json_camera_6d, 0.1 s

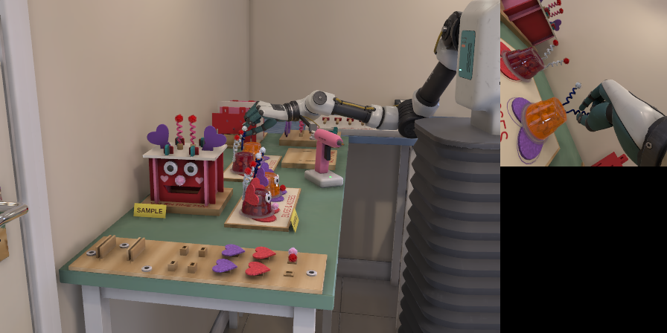R -11 -111 1676, -77 59 23, -57 -48 -67, 0, tips 14 36 124, 16 57 125, 7 44 71, -10 41 63, -21 40 57. Base. Camera 434, 0 -96 -27
{"arm": {"position": [-0.011, -0.111, 1.676], "rotation": [0.285, 0.646, -0.708, -0.568, -0.481, -0.668], "gripper": 0.000, "thumb": [0.014, 0.036, 0.124], "index": [0.016, 0.057, 0.125], "middle": [0.007, 0.044, 0.071], "ring": [-0.010, 0.041, 0.063], "little": [-0.021, 0.040, 0.057]}, "base": [0.000, 0.000, 0.000]}

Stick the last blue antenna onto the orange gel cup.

{"arm": {"position": [-0.003, -0.108, 1.668], "rotation": [0.302, 0.719, -0.626, -0.490, -0.447, -0.749], "gripper": 0.000, "thumb": [0.014, 0.038, 0.123], "index": [0.016, 0.055, 0.125], "middle": [0.007, 0.044, 0.071], "ring": [-0.010, 0.041, 0.063], "little": [-0.022, 0.040, 0.056]}, "base": [0.000, 0.000, 0.000]}
